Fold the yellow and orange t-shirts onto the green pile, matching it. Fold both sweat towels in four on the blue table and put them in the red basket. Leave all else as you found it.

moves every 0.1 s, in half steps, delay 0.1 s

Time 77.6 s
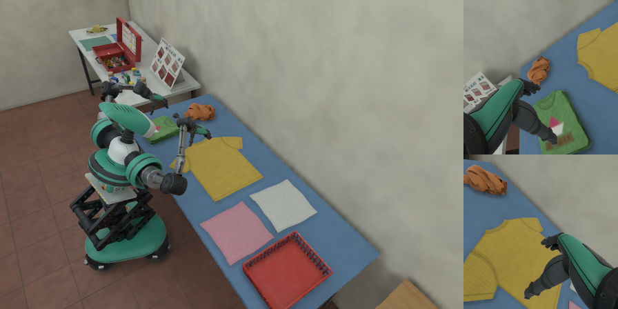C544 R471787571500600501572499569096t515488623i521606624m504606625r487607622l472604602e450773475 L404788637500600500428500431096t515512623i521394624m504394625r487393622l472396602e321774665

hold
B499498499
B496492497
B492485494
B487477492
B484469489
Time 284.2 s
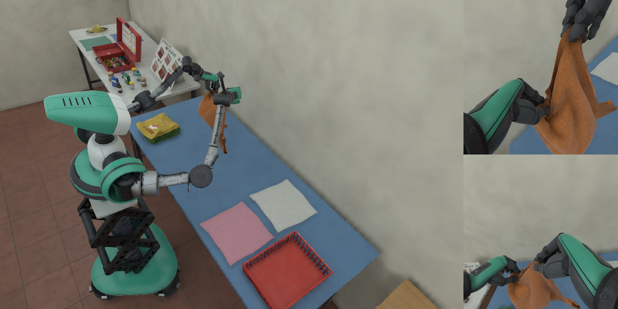C544 R508698562465551579591500541000t515538625i522550626m505548626r488547621l473549610e483731453 L491720591518598504407519469000t522460624i522444627m503449627r488453621l472451609e400736586

hold
L497506503t499463479i497530486
Lt498472485i498522491m501506495r499494501l498495502
Lt495498497i500500498m501489499r499485502l497482503
Lt493522501i502482499m501471501r498468502l499474501
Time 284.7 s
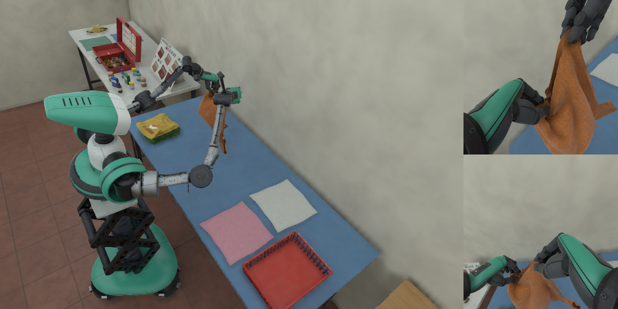C544 R508697562465550579591500541000t515538625i522550626m505548626r488547621l473549610e483731453 L491720591518598504407519469000t522458623i518441627m503445626r487446623l470444611e400737586

Lt492530502i503478498m501476500r500477500l502476499
Lt495528501i501479498m500485499r502488498
Lt499512500i500491499m500494499r501494498l502492498
Lt500502500i500498500
Lm500499500
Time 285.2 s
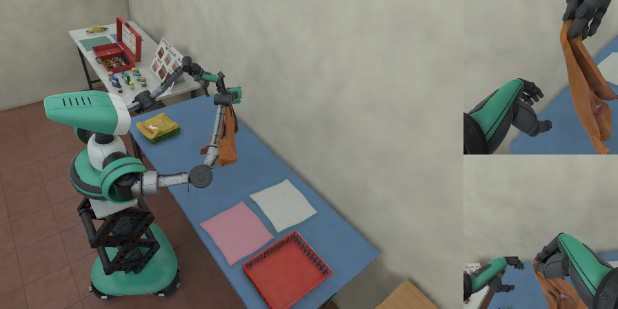C544 R509697561465550579591500540000t515538625i522550626m505548626r488547621l473549610e483731453 L491721592518598505407518468054t514489624i521419625m504420626r487421622l473419610e400737586

Li500501500
hold
hold
hold
hold
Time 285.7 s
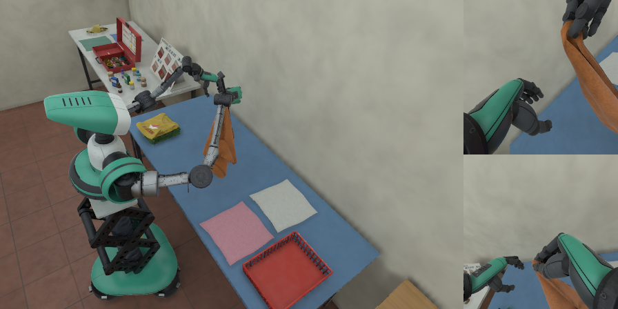C544 R509697561465550579591500540000t515538625i522550626m505548626r488547621l473549610e483731453 L491721591518598505407518468053t515487625i521420625m504419626r487420622l473417609e400737586

hold
hold
L498498499
L492494508501500502500
L481488518
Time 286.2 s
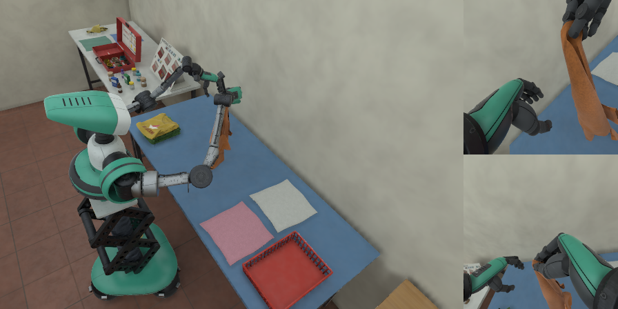C544 R509697561465550579591500540000t515538625i522550626m505548626r488547621l473549610e483731453 L491720591518598505407518469053t515487625i521420625m504419626r487420622l473417609e400737586

L474480522501498502500
L472478520
L470478519
L468482518
L466486518500502500500
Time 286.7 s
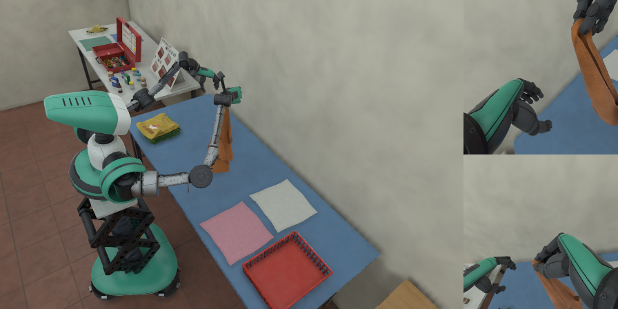C544 R509697561465550579591500540000t515538625i522550626m505548626r488547621l473549610e483731453 L484716597516598506407517468052t515487625i521420625m504420626r487420622l473417609e397735589

L464494519
L462498519502506499500
L458500520501508498500
L456500517501508496500
L456504517501508496500
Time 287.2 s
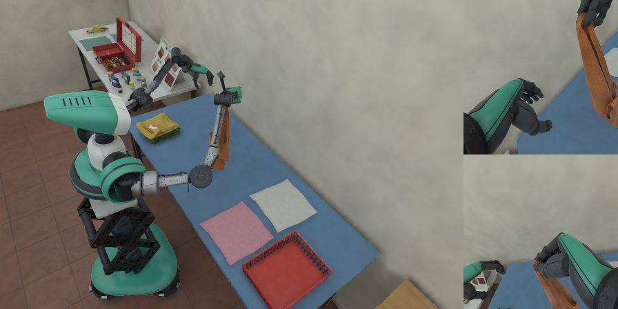C544 R509697561465550579591500540000t515538625i522550626m505548626r488547621l473549610e483731453 L474715602518598506406519473052t515487625i521420625m504420626r487419622l473417609e390738594

L455506515501508496500
L455508515501508498500
L455510513501508498500
L458512512501508498500
L460514510499508498500
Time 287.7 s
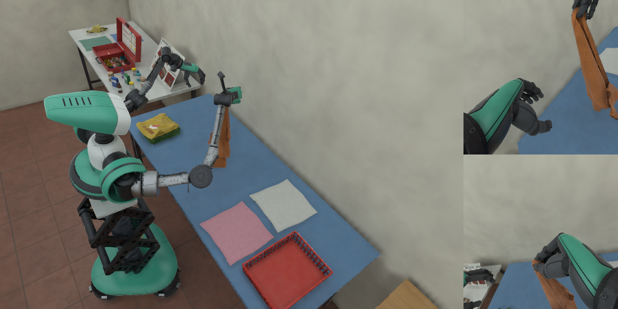C544 R509697561465550579591500540000t515538625i522550626m505548626r488547621l473549610e483731453 L464717605522597506405522479052t515487625i521420625m504420626r487419622l473417609e382745598

L463516509499508498500
L463520507501506498500
L463520507501506498500
L474514504501504498500
hold
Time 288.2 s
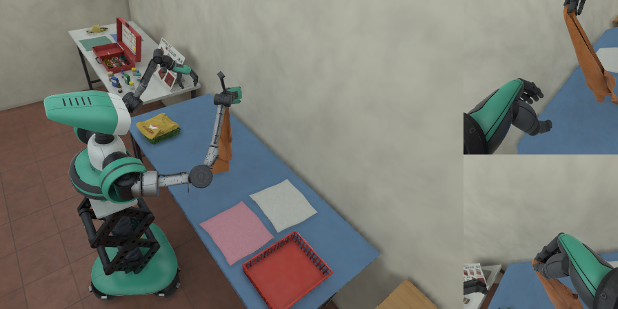C544 R509697561465550579591500540000t515538625i522550626m505548626r488547621l473549610e483731453 L454721607525597505404525484052t515487625i521420625m504420626r487420622l473417609e374752600

hold
hold
hold
hold
hold
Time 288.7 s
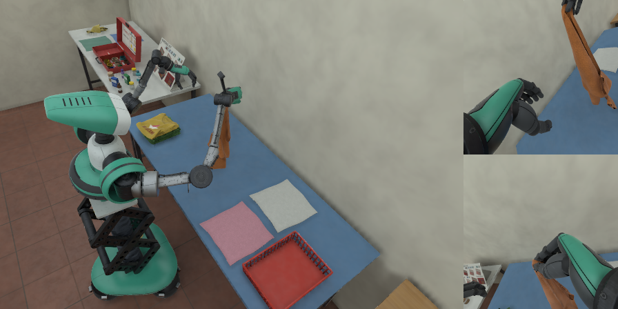C544 R509697561465550579591500540000t515538625i522550626m505548626r488547621l473549610e483731453 L454722607525597505404525485052t515487625i521420625m504420626r487420622l473417609e374752600

hold
hold
hold
hold
hold
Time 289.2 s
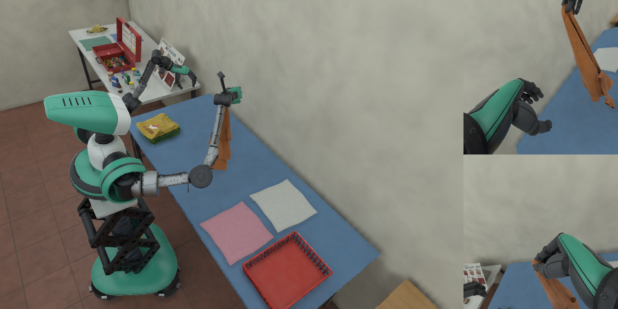C544 R509697561465550579591500540000t515538625i522550626m505548626r488547621l473549610e483731453 L454722607525597505404525485052t515487625i521420625m504420626r487419622l473417609e374752600

hold
hold
hold
hold
hold
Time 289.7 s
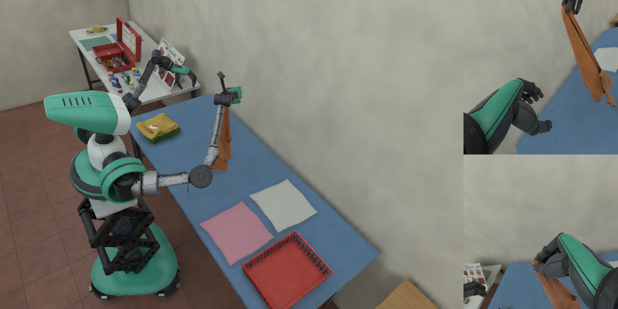C544 R509697561465550579591500540000t515538625i522550626m505548626r488547621l473549610e483731453 L454722607525597505404525485052t515487625i521420625m504420626r487419622l473417609e374752600

hold
hold
hold
hold
hold
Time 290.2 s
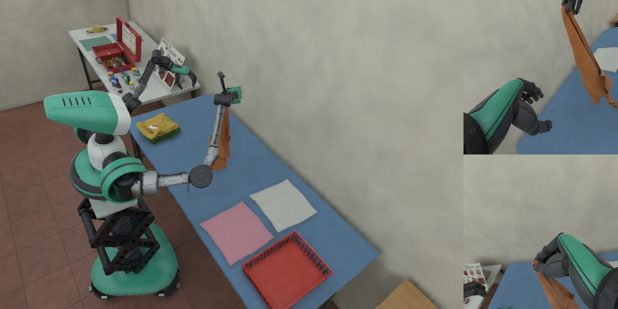C544 R509697561465550579591500540000t515538625i522550626m505548626r488547621l473549610e483731453 L454722607525597505404525485052t515487625i521420625m504420626r487420622l473417609e374752600

hold
hold
hold
hold
hold
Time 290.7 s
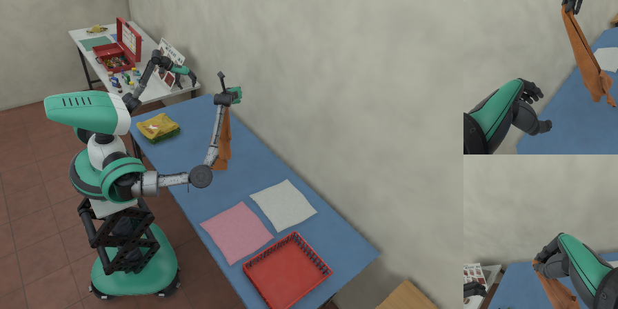C544 R509697561465550579591500540000t515538625i522550626m505548626r488547621l473549610e483731453 L454722607525597505404525485052t515487625i521420625m504420626r487420622l473417609e374752600

hold
hold
hold
hold
hold
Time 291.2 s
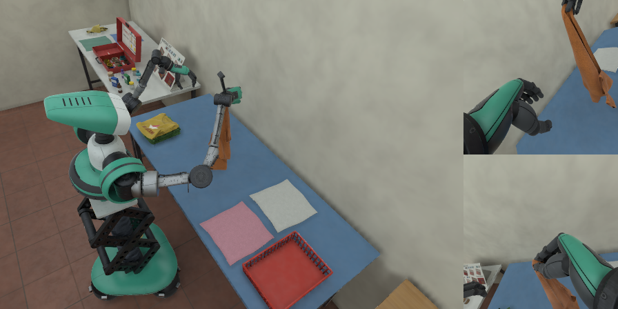C544 R509697561465550579591500540000t515538625i522550626m505548626r488547621l473549610e483731453 L454722607525597505404525485052t515487625i521420625m504420626r487419622l473417609e374752600

hold
hold
hold
hold
hold
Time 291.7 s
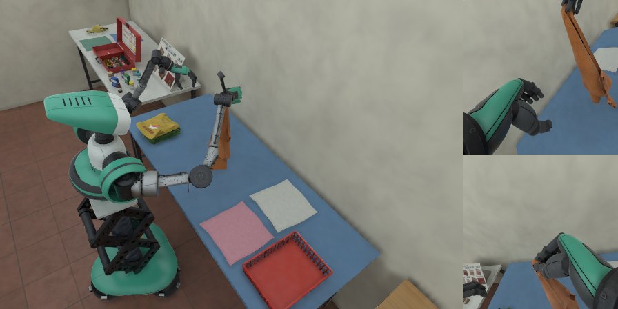C544 R509697561465550579591500540000t514538625i522550626m505548626r488547621l473549610e483731453 L454722607525597505404525485052t515487625i521420625m504420626r487420622l473417609e374752600

hold
hold
hold
hold
hold
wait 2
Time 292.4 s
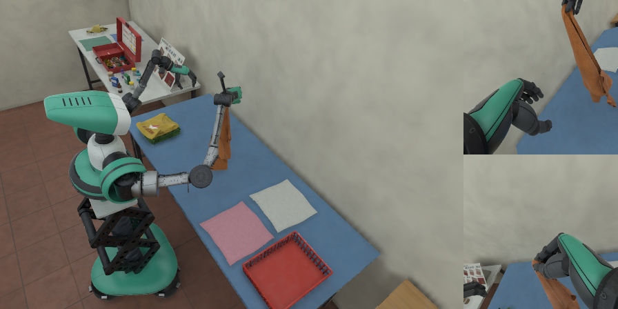C544 R509697561465550579591500540000t514538625i522550626m505548626r488547621l473549610e483731453 L454722607525597505404525485052t515487625i521420625m504420626r487419622l473417609e374752600

hold
hold
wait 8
R498498499500504500500 L498506499494498498500t500498500i500502500m500503500r500502500l500503500
R498496499500510500500 L498514499486498498500t500495500i500505500m500505500r500505500l500505500
R498494501500512500500 L496518499482498497500
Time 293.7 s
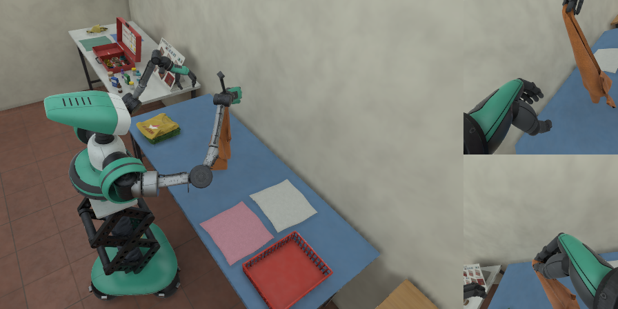C544 R509697561468550580593500538000t514538625i522550626m505548626r488547621l473549610e483731452 L454723607525597501405525483048t515485625i521422625m504422626r487422622l473420609e373753600

R498494501500512500500 L497518497483496495500t501491499i500504500m500502500
R496496501500512500500 L499518498483496495500t500498500i500501500m500501500
R496498499500514500500 L499518496482496497500
R496496499500514500500 L499518496480498497500
R496496501500514500500 L499520496481498495500t500501500
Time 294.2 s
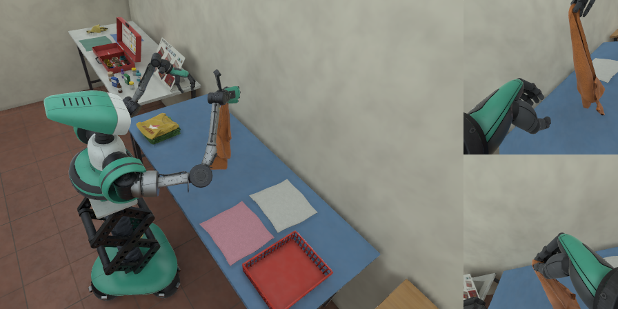C544 R508696562477550584596500527000t514538625i522550626m505548626r488547621l473549610e483729452 L453728606529595486406525476041t515481625i521425625m504425626r487424622l473422609e372759599

R496494501500514500500 L499520496481496495500
R496496501500514500500 L497522495480496497500
R496496501500514500500 L498522493478496496500
R497496503500516500500 L500522494478496496500
R497496503500516500500 L500522494478496496500
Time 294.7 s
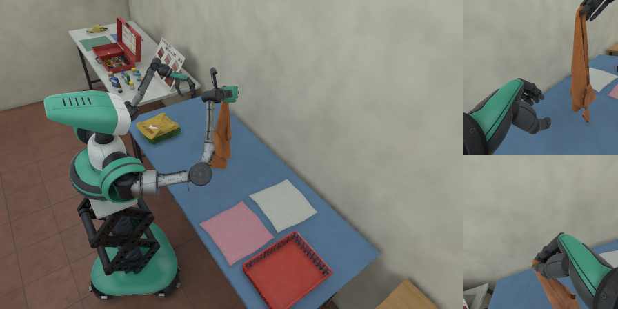C544 R508695562488550586599500514000t514538625i522550626m505548626r488547621l473549610e483728453 L453733604533589470408523468041t515481625i521425625m504425626r487424622l473422609e370766597

R495496503500516500500 L500524494478496496500
R494494500500516500500 L500526492476496496500
R496494501500516500500 L500526492476496496500
R496496501500518500500 L498526491476496496500
R495496503500518500500 L498524491477494494500
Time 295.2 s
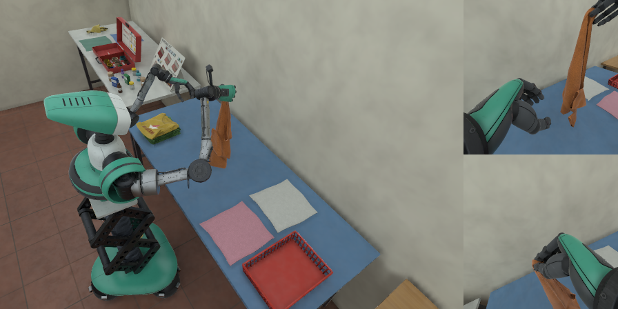C544 R508694563500550587600500500000t514538625i522550626m505548626r488547621l473549610e482725456 L453739602538580454410520461041t515481625i521425625m504425626r487424622l473422609e368774593

R495494503500518500500e495484511 L501526490475494493500
R496494501500518500500 L501528490474496495500
R496494501500518500500 L501528490474496495500
R495494503500518500500 L501526488474496495500
R495496503500518500500 L499526487477492494500
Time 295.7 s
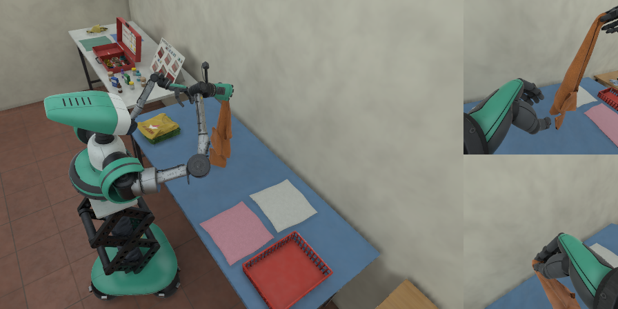C544 R507693564515550585598500482000t514538625i522550626m505548626r488547621l473549610e481722459 L454746598545564438413514452041t515481625i521425625m504425626r487424622l473422609e366783587

R495494503500518500500 L499526487478490490500
R495494503500518500500 L500528485480488489500
R497494503500518500500 L500528485480488489500
R495494503500518500500 L500526484482488489500
R496494501500518500500 L502524484482488489500
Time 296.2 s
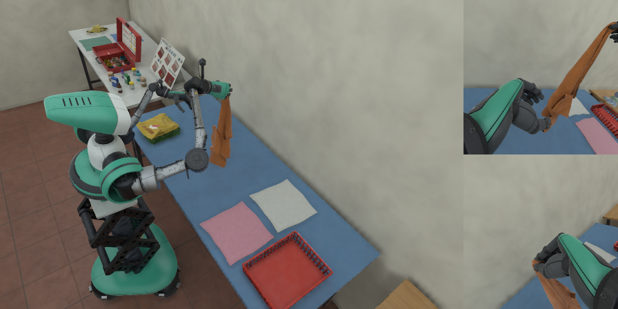C544 R507692564527550582595500469000t514538625i522550626m505548626r488547621l473549610e478718464 L454752595556549434420513442041t515481625i521425625m504425626r487424622l473422609e362793576

R496496501500518500500 L502524484482488491500
R498496501500518500500 L502524484482488491500
R495494503500516500500e487480517 L503524482482490489500
R495494503500516500500 L503522482482490489500
R495494503500514500500 L502522484482490489500
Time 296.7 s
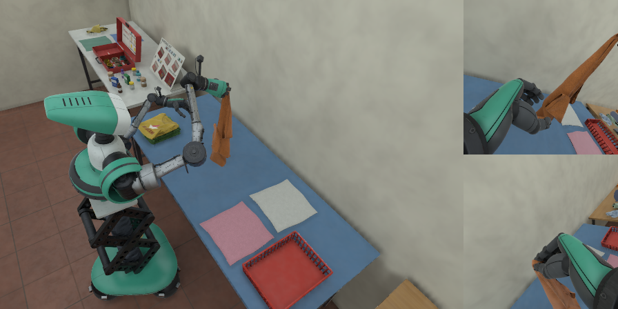C544 R506691565539550577589501455000t514538625i522550626m505548626r488547621l473549610e475714469 L455758591566533433427510432041t515481625i521425625m504425626r487424622l473422609e359801564

R497496503500514500500 L502520484484490492500e475518460
R498496501500514500500 L502520484486490492500e462514473
R498496501501514498500 L503520482486490492500e456510478
R495496503500514500500 L503522482484490492500e463512474
R497496503500514500500 L505518483484490492500e473510470
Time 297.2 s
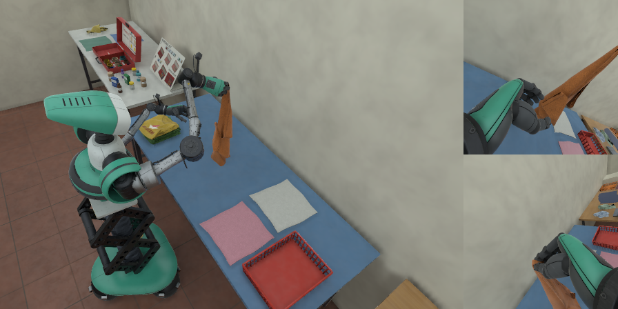C544 R506690565548550572583501444000t514538625i522550626m505548626r488547621l473549610e472712474 L456762587574519436434505425041t515481625i521425625m504425626r487424622l473422609e351805556

R498496501500514500500 L504518485486492492500e477510469
R498496501500512500500 L505516483488492491500e479508470
R498496501500512500500 L504518485486492492500e477508469
R497496503500512500500 L502516484487492493500e481506470
L501510490491494496500e487504480
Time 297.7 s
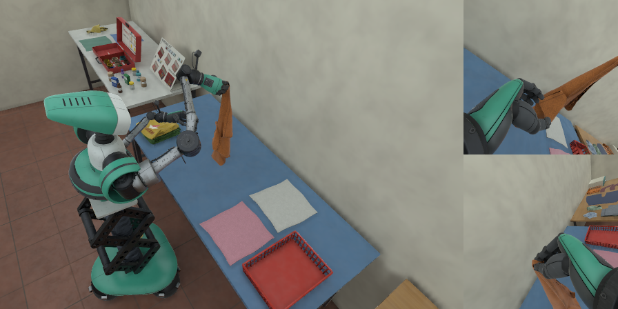C544 R506689566556550566576501435000t514538625i522550626m505548626r488547621l473549610e468709479 L458766583580505440440500420041t515481625i521425625m504425626r487424622l473422609e345807548

hold
hold
hold
hold
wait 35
Le491496512
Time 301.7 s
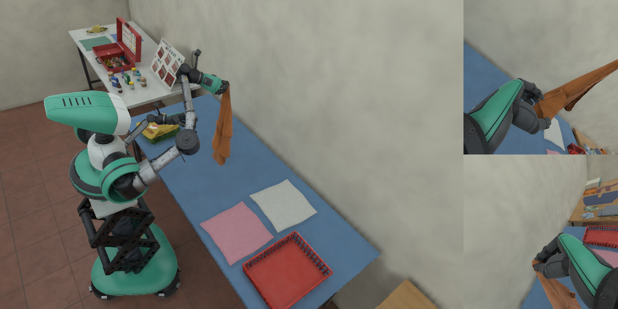C544 R506689566556550566576501435000t514538625i522550625m505548626r488547621l473549610e468709479 L458767583581504441441499419041t515481625i521425625m504425626r487424622l473422609e345807547

Le465488540
Le445476566
Le438466577
R498498499 Le442458578
L500500500e449452575
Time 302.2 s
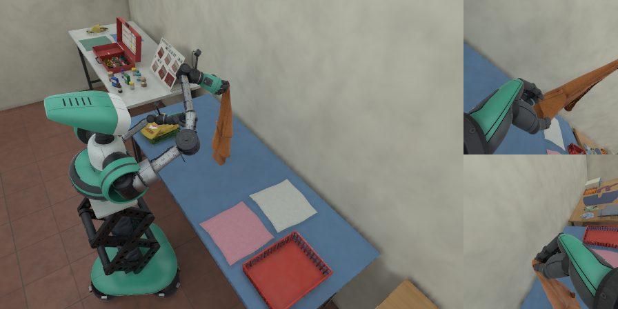C544 R506689566556550566576501435000t514538625i522550625m505548626r488547621l473549610e468709479 L458767583581504441441499419041t515481625i521425625m504425626r487424622l473422609e333801562

Le456446573
Le461444568
Le469444562
Le476446554
Le481448547
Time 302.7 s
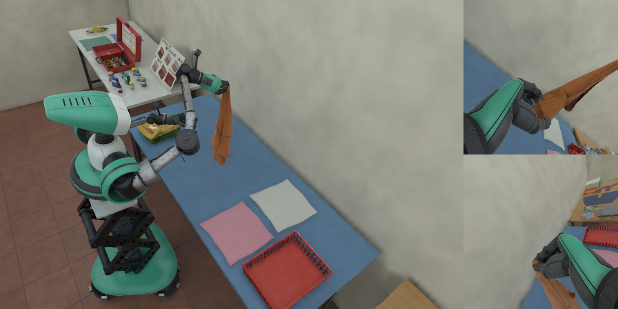C544 R506689566556550566576501435000t514538625i522550625m505548626r488547621l473549610e468709479 L458767583581504441441499419041t515481625i521425625m504425626r487424622l473422609e324787579

Le485452540
L499500502e489460532
Le493464527
Le494468523
Le495472519
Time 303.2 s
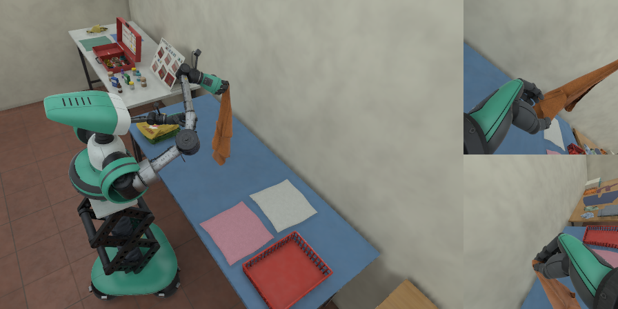C544 R505689566556550566576501435000t514538625i522550625m505548626r488547621l473549610e468709479 L458767583581504441441499419041t515481625i521425625m504425626r487424622l473422609e321777587

L498500499500498500500e495476517
Le498478516
hold
L500498500e499482510
Le501478513
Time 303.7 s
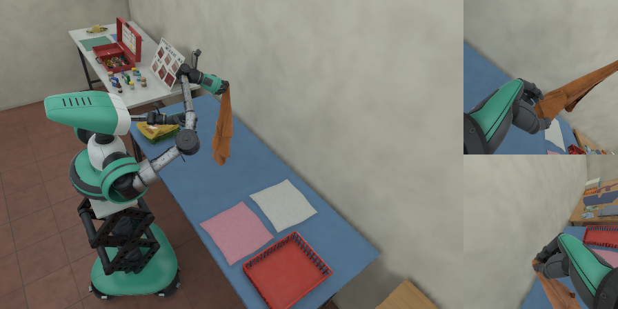C544 R506689566556550566576501435000t514538625i522550625m505548626r488547621l473549610e468709479 L458767583581504441441499419041t515481625i521425625m504425626r487424622l473422609e320772590

hold
L500500500e499484510
Le501482511
Le501482511
Le500484508
